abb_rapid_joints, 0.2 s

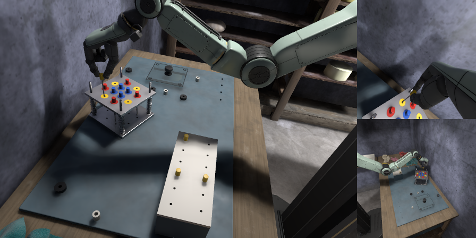R joints -3 44 74 2 -77 -1, 846 61 1091, 7 2 -100, 99 8 7, 0, tips 20 43 149, 21 69 150, 8 53 77, -13 51 68. Torso joints 732. Base. Camera 547 664 1493, 5 -75 -66, -98 -17 12
MoveAbsJ [-2.6,44.2,74.1,1.8,-77.1,-1.4], vmax, fine, tool0;
g_MoveTo 0.0;
Set_thumb [19.6,42.9,148.6];
Set_index [21.5,69.5,150.2];
Set_middle [8.3,53.4,76.7];
Set_ring [-13.3,50.7,67.7];
Set_torso [732.4];
Set_base [0.0,0.0,0.0];

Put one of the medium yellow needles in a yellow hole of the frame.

MoveAbsJ [-2.6,43.4,73.3,1.8,-75.6,-1.5], vmax, fine, tool0;
Set_thumb [21.3,52.7,146.0];
Set_index [23.4,59.9,147.4];
Set_middle [8.3,53.3,76.5];
Set_ring [-13.2,50.7,67.6];
